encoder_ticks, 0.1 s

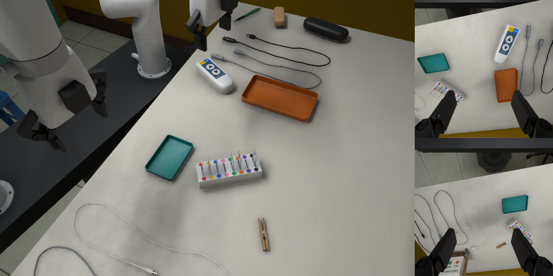R joints 56 -23 -18 120 -7 81 -140, 369 -130 255, 0 0 -100, 0 100 0, 89. L joints 45 -30 -24 127 -12 81 -154, 391 247 237, 0 0 -100, 0 100 0, 89. Camera 782 -277 690, -38 47 -79, 80 59 -4
2683,1789,1839,3417,1967,2974,454,89,2563,1706,1773,3498,1912,2965,296,89

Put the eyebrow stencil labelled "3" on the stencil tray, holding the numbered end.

2683,1789,1839,3417,1967,2974,454,89,2563,1706,1773,3498,1912,2965,296,49
